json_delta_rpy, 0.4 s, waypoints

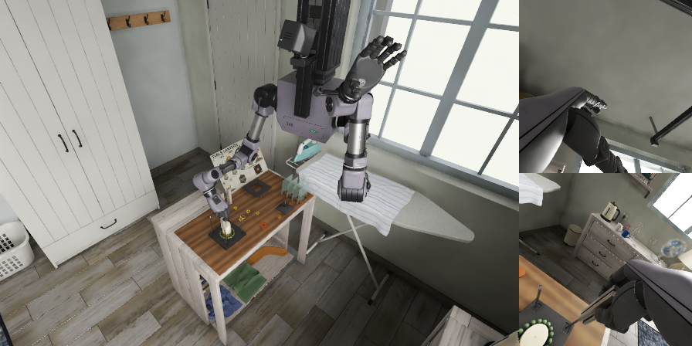R 411 -242 258, -1 2 -100, 14 99 2, 16, tips 15 31 124, 22 62 125, 5 62 125, -12 42 56, -28 39 51. L 512 331 1127, 86 44 25, 36 -18 -91, 96, tips 15 12 123, 26 -105 124, 5 -106 125, -16 -106 122, -40 -102 103. Base. Camera 1167 475 1322, -66 -44 -61, -55 84 0

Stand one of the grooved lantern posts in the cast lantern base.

{"right": {"position": {"x": -1.4, "y": -0.4, "z": -14.8}, "rotation": {"roll": 0.0, "pitch": 0.2, "yaw": 0.0}, "grip": 0.01, "thumb": {"thumb_x": 2.8, "thumb_y": 22.7, "thumb_z": -8.5}, "index": {"index_x": -1.0, "index_y": -12.8, "index_z": -4.2}, "middle": {"middle_x": 0.0, "middle_y": -11.5, "middle_z": -4.8}, "ring": {"ring_x": 0.1, "ring_y": 0.0, "ring_z": -0.1}, "little": {"little_x": 0.2, "little_y": 0.1, "little_z": -0.1}}, "left": {"position": {"x": 0.0, "y": 0.0, "z": -0.3}}, "base": {"forward": 0.1, "left": 0.1, "turn_left": 0.0}}
